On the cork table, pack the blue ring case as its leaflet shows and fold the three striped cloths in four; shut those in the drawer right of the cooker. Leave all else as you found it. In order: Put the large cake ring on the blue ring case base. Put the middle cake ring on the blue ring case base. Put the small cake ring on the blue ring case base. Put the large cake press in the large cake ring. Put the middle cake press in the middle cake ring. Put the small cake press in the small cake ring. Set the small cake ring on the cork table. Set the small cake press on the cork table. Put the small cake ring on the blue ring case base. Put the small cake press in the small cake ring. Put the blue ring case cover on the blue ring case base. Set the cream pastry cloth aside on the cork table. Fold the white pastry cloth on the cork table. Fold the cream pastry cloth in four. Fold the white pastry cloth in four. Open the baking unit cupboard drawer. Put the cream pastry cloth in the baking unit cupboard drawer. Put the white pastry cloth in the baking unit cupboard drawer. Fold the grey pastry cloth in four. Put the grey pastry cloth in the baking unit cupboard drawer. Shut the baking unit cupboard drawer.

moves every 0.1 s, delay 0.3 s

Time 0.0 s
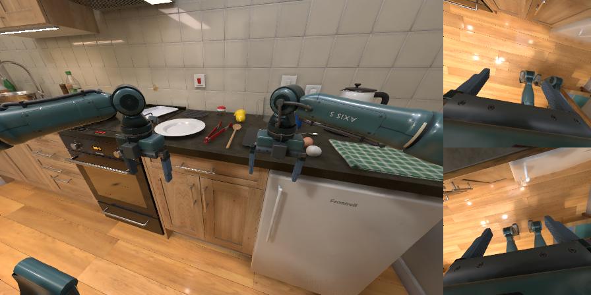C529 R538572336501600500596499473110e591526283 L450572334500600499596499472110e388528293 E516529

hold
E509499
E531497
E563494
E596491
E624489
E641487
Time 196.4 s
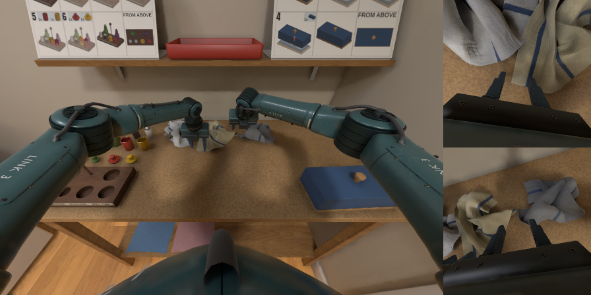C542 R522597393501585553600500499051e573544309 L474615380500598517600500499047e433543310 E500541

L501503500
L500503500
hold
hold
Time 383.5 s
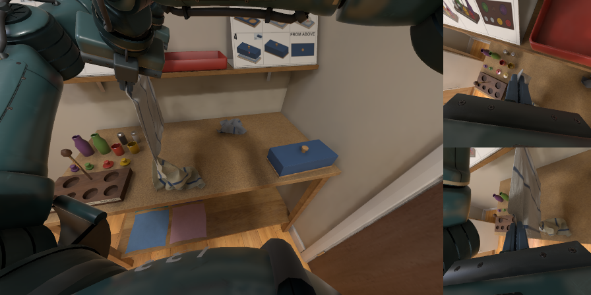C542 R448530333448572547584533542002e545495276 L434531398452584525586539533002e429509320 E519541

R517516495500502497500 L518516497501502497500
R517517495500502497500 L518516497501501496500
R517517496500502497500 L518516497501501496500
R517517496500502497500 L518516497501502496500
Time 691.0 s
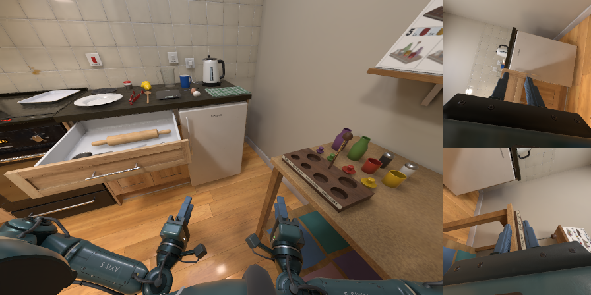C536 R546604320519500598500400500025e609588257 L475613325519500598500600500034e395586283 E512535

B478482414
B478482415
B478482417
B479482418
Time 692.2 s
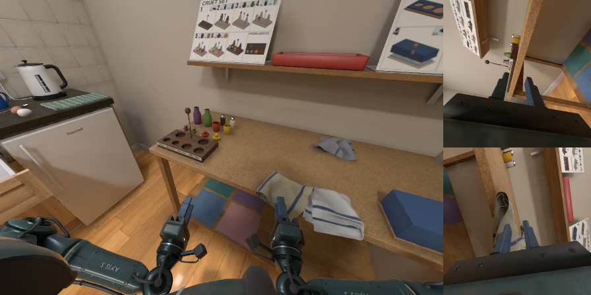C536 R546604320519500598500400500025e609588257 L475613325519500598500600500034e395586283 E512535

B490491458
B491492465
B493493471
B494495477
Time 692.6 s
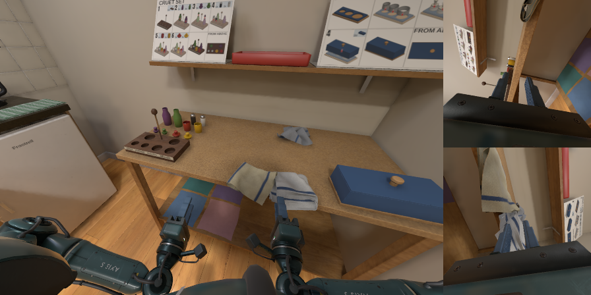C536 R546604320519500598500400500025e609588257 L475613325519500598500600500034e395586283 E512535

R500500501 B496497484
B498498492
hold
hold
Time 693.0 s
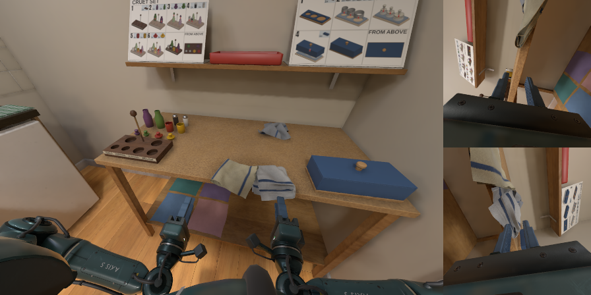C536 R546604320519500598500400500025e609588256 L475613325519500598500600500034e396586283 E511535

hold
hold
hold
E494503
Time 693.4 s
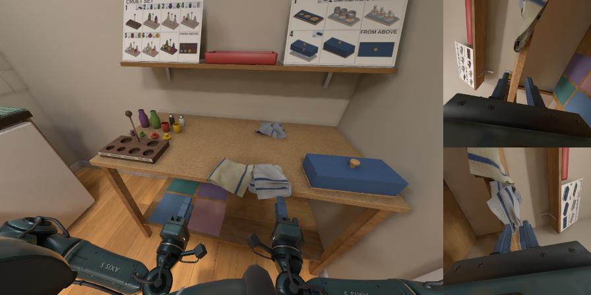C536 R546604321519500598500400500025e609588257 L475613325519500598500600500034e395586283 E512535

E476512
E457522
E451525
E464518
hold
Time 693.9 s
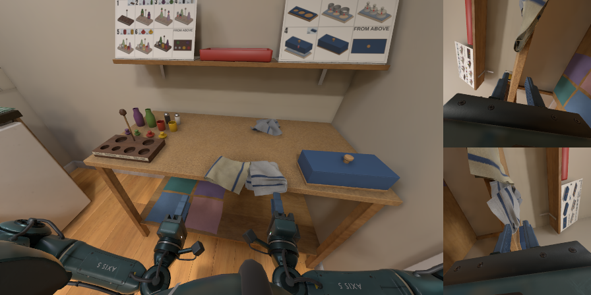C537 R541603323514500599500400500025e607588263 L470613324514500599500600500034e393585278 E509537

hold
hold
hold
hold
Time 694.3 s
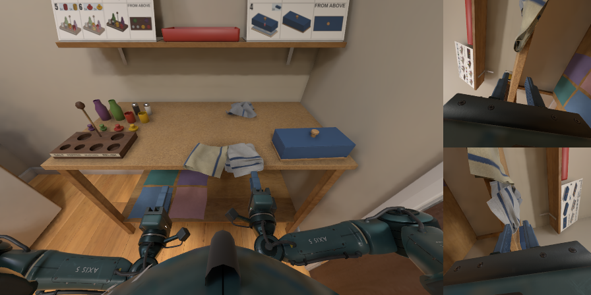C541 R526601328499500600500400500025e601586279 L456611319499500600500600500034e386584262 E500541

hold
R499502498500499500506 L509500503500502500503
R499504497500498500512 L518499506500505500505
R499506496500498500500 L522499507500506500500
R498505496500498500506 L522499507500506500500
R497505495500497500500 L522499507500507500500
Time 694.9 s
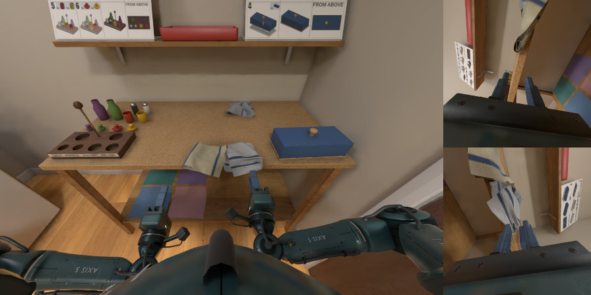C542 R526602328498500600500400500032e601586279 L458611320501500600500600500039e388585263 E500541

R498505495500497500506 L522499507500507500504
R499505496500498500500 L522499506500506500500e509502511
R498505496500498500506 L522499506499506500500e509501512
R498505496500497500500 L520499508499506500500
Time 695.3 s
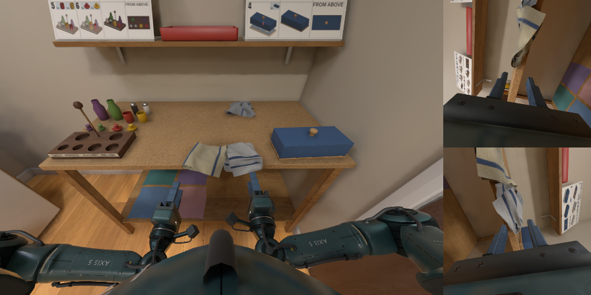C542 R525604326494500600500400500047e602586278 L468611323511500599500600500043e391586266 E500541

R498505497 L518500509500506500500
R498504498500499500500 L515500511
R498504499 L512500512500502500503
R498503499 L509499513
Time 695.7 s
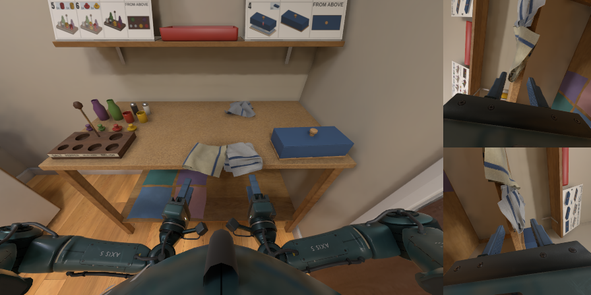C542 R525606325491500600500400500054e602587277 L476610325518500598500600500043e394587270 E500541

R498503500 L507499514
R498503500 L506500514
R498503500 L506500512
L504500508
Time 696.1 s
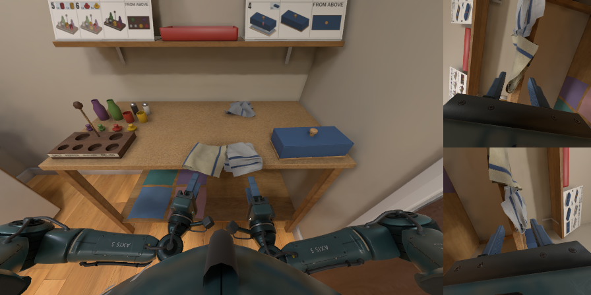C542 R524608324491500600500400500054e602588277 L481610331522500598500600500046e398588274 E500541

L502500505
hold
hold
hold
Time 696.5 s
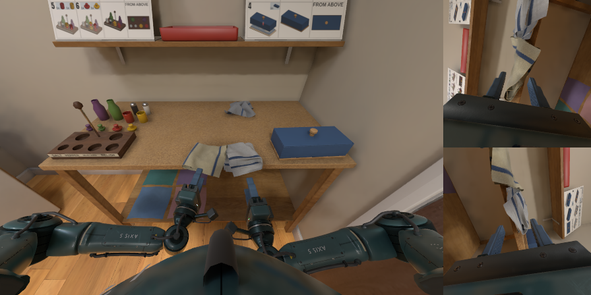C542 R523609324491500600500400500054e601588277 L483610335522500598500600500046e400588275 E500541

L500501500505499499503
L500503499510499498506e507506500
L500504499513500497500
L500503499513501497504
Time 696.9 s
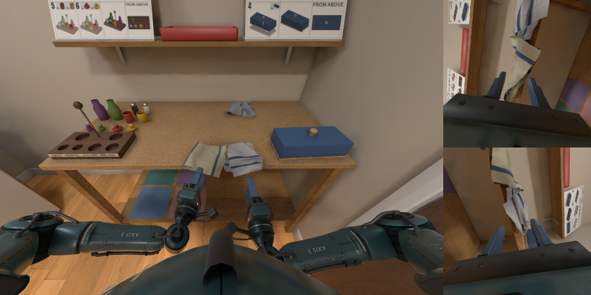C542 R523609324491500600500400500054e601588277 L484610336522499598500600501046e400588276 E500541

L500503498513500497500
L500503499512500497503
L500503499512500498500
L500502501512500498500
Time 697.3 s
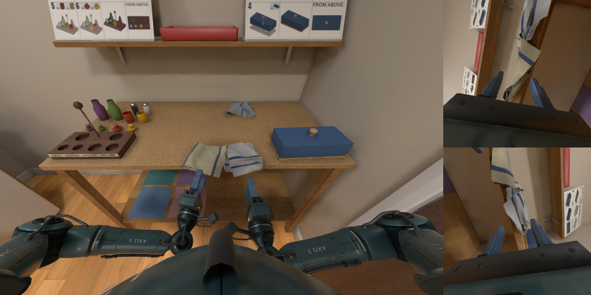C542 R523609324491500600500400500054e601588277 L484612335521480596504598519056e403591275 E500541

L501501503508500498500
L501500506504500499500
L502499509
L502499510501500500500
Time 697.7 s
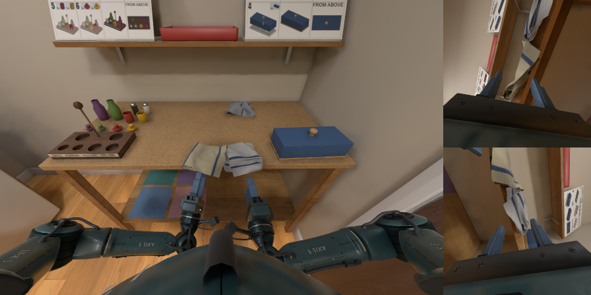C542 R523609324491500600500400500054e601588277 L484613336520462590508593537059e409595275 E500541

L502498509501500500500
L502498508501500500493
L502497507
L501496505499500500487
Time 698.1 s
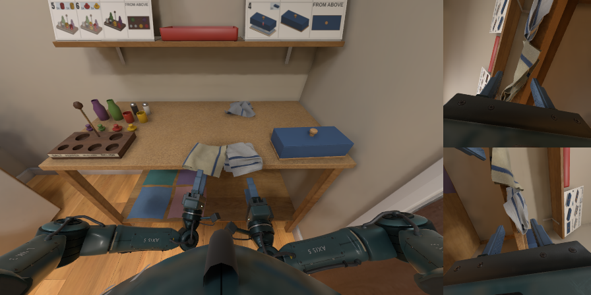C542 R523609324491500600500400500054e601588277 L485612340520460589509592539059e411595277 E500541

L500495504
L500495503498500500492
L501496502
L500496502499500501500
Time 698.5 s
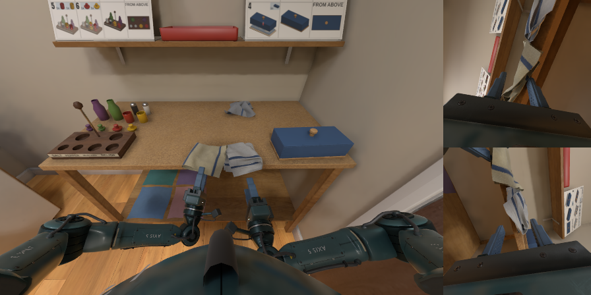C542 R523609324491500600500400500054e601588277 L485611342520460590509592539044e411595278 E500541

Le499496504
L500498501
hold
hold
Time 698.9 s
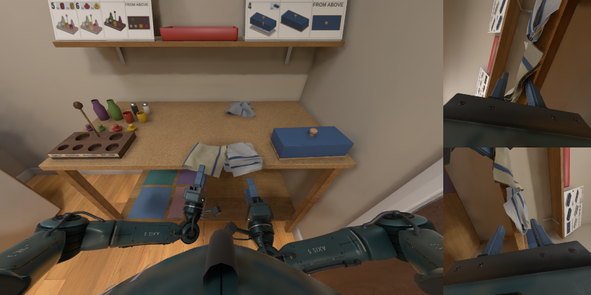C542 R523609324491500600500400500054e601588277 L485609343520462590508593537036e410593279 E500541

hold
L500499501497500500493
L500499502494500501487
L500498503494500501500
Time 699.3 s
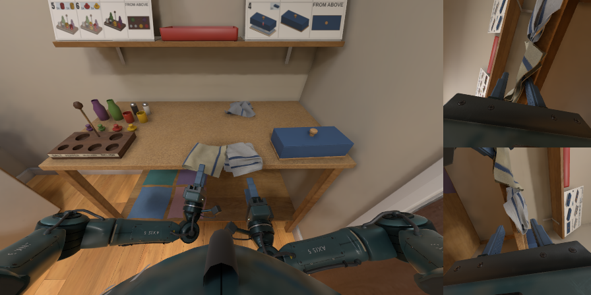C542 R523609324491500600500400500054e601588277 L485609343520462590508593537036e410593279 E500541

L501499503494500501489
L501499503494500501500
L500499503494500502493
L500500503494500502500
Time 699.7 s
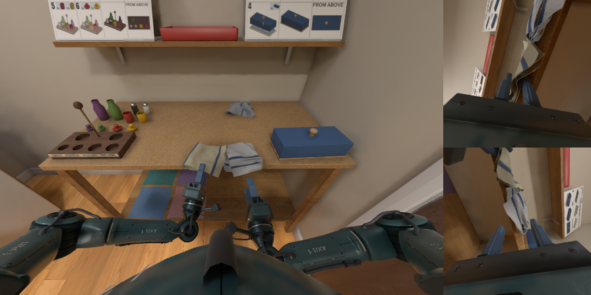C542 R523609324491500600500400500054e601588277 L485608344521469593507595530019e408592279 E500541

L500500502493500501495
L500501502493500501500
L500501501494500501500
L500501501496500501500
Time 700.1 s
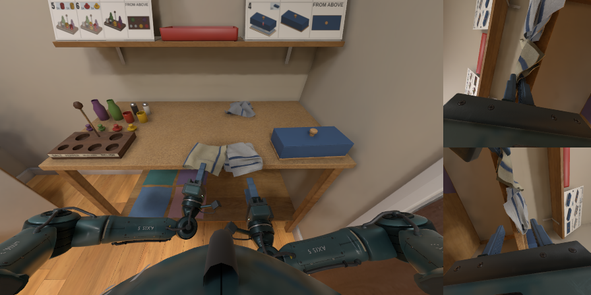C542 R523609324491500600500400500054e601588277 L486608345521478595504598521005e406590279 E500541

hold
L500500501
hold
hold
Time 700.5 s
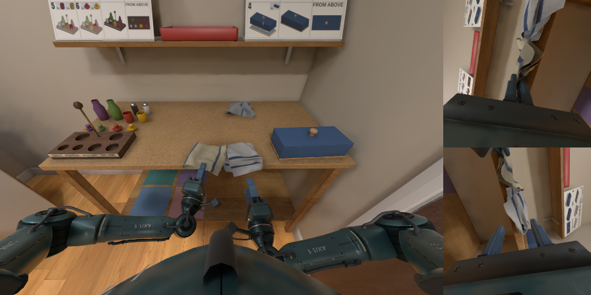C542 R523609324491500600500400500054e601588277 L486608345522486597503599514004e405589279 E500541

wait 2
L500500499498499500500
L500500497496498500500
L500500496496498501500
L499500495496498501500
L499499495496498500500
L500500495496498500500
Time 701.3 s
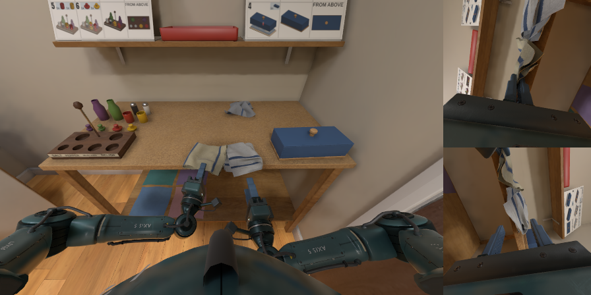C542 R523609324491500600500400500054e601588277 L486608344520489597502599511004e405589279 E500541

L500500496496498501500
L500500496496498501500
L499499496496498500500
L500499496497499500500
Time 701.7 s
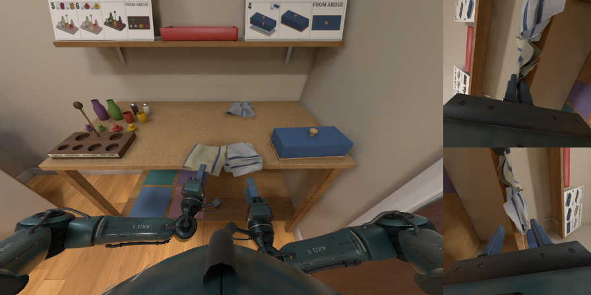C542 R523609324491500600500400500054e601588277 L485608342517495598501600505004e405590278 E500541

L500500497498499500500
hold
hold
hold
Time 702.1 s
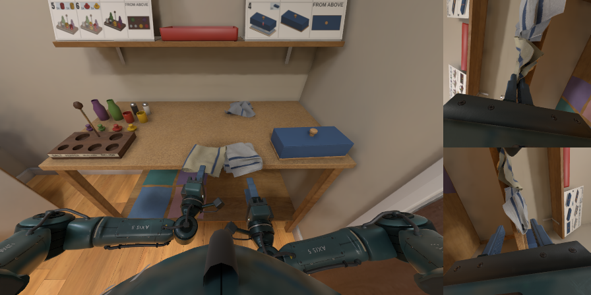C542 R523609324491500600500400500054e601588277 L485608341515499599500600501004e404590278 E500541

hold
R499500507498500500504
R498501513495501500508
R497502516494501499500
R497502516494501499504
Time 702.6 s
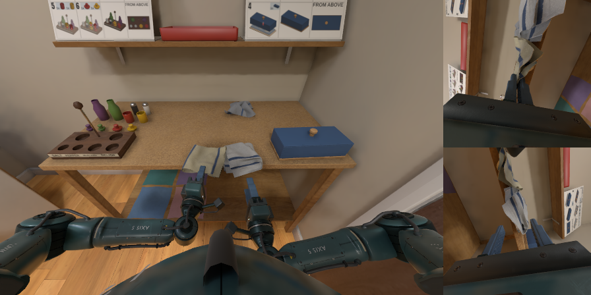C542 R523609325491501600500400501057e601588277 L485608340515500599500600500004e405590278 E500541

R498501516494501500500e497494509
R497501516494501500504 Le499497503
R497501516494501500500
R498502515494501500500
